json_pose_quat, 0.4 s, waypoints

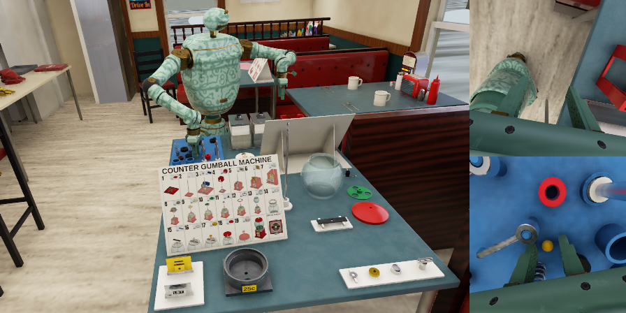R 475 -403 16, 1 1 -100, 72 -70 0, 32. L 413 265 179, 0 0 -100, 87 -49 0, 56. Base. Camera 1827 -1095 778, -73 51 -46, 59 81 -4
{"right": {"position": [0.475, -0.403, 0.016], "rotation": [0.003, -0.921, -0.389, -0.005], "gripper": 0.032}, "left": {"position": [0.413, 0.265, 0.179], "rotation": [0.002, -0.863, -0.506, -0.002], "gripper": 0.056}, "base": [0.000, 0.000, 0.000]}

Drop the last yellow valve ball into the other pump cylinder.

{"right": {"rotation": [0.005, -0.922, -0.386, -0.003], "gripper": 0.000}, "left": {"rotation": [0.002, -0.864, -0.503, -0.003]}}
